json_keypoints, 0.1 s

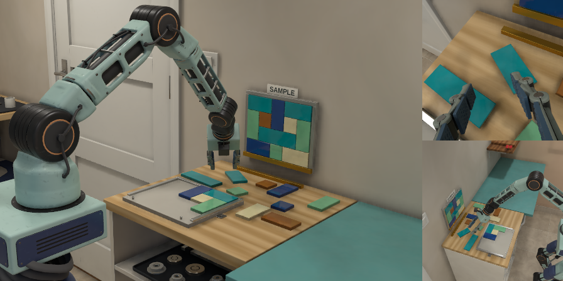R 728 110 73, 52 41 -75, 66 -75 5, 57. Base. Camera -573 -982 640, 72 63 -28, 66 -75 2
{"arm": {"points": [666.1, 60.3, 163.0, 702.5, 138.5, 71.0, 753.8, 80.6, 74.7]}, "base": [0.0, 0.0, 0.000]}

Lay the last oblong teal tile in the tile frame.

{"arm": {"points": [712.4, 50.4, 153.8, 735.1, 135.0, 63.1, 794.5, 85.2, 64.7]}, "base": [0.0, 0.1, 0.000]}
